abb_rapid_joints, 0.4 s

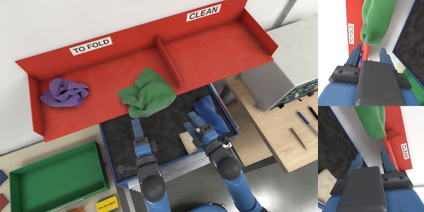R joints -23 12 128 -15 -61 -62, 615 -49 283, 97 16 -17, 20 -28 94, 56. L joints -7 19 129 -3 -65 -89, 650 156 328, 99 -7 -14, -14 2 -99, 56. Torso joints 740. Base. Camera 390 156 991, 42 -14 -90, -37 -93 -2
T_ROB_R: MoveAbsJ [-22.5,12.4,128.4,-15.2,-61.4,-62.4], vmax, fine, tool0;
T_ROB_R: g_MoveTo 55.7;
T_ROB_L: MoveAbsJ [-7.0,18.5,128.9,-2.9,-65.5,-88.8], vmax, fine, tool0;
T_ROB_L: g_MoveTo 56.0;
Set_torso [740.5];
Set_base [0.0,0.0,0.0];

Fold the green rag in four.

T_ROB_R: MoveAbsJ [-25.4,17.1,125.6,-21.4,-61.8,-73.8], vmax, fine, tool0;
T_ROB_L: MoveAbsJ [-7.4,15.6,128.0,-4.2,-58.4,-87.9], vmax, fine, tool0;
Set_base [0.1,0.0,0.0];
